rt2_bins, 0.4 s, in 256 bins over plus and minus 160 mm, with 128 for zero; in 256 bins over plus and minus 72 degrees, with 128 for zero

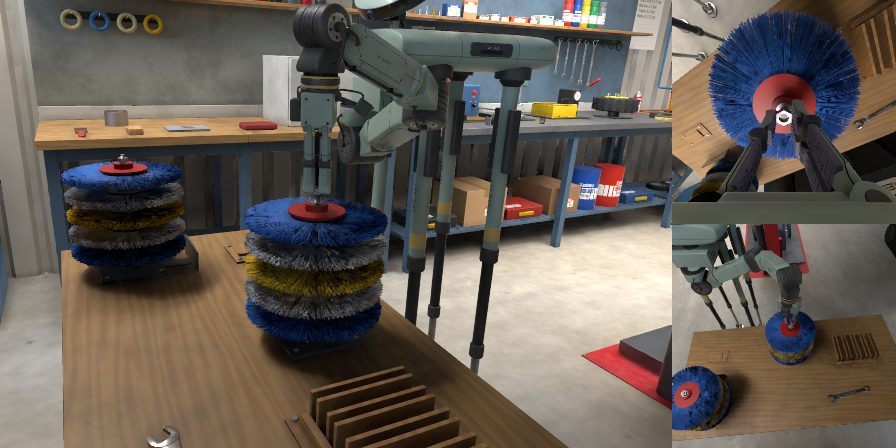R 511 508 295, 0 0 -100, 39 92 0, 19. Base. Camera 773 1347 502, -32 -90 -31, -95 32 4

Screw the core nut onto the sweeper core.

0 128 128 121 128 128 128 223 128 128 128
